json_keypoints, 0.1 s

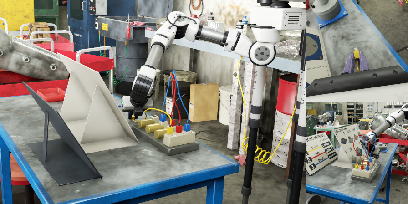R 750 -116 23, -10 -68 -72, -99 15 0, 15. Base. Camera 1314 1380 527, -38 -88 -27, -92 39 3
{"arm": {"points": [761.4, -34.1, 110.2, 766.8, -118.8, 23.5, 732.2, -113.7, 23.5]}, "base": [0.0, 0.0, 0.000]}

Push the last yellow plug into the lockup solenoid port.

{"arm": {"points": [761.0, -31.5, 134.7, 762.4, -115.6, 48.1, 735.7, -111.6, 48.0]}, "base": [-0.1, -0.2, 0.000]}
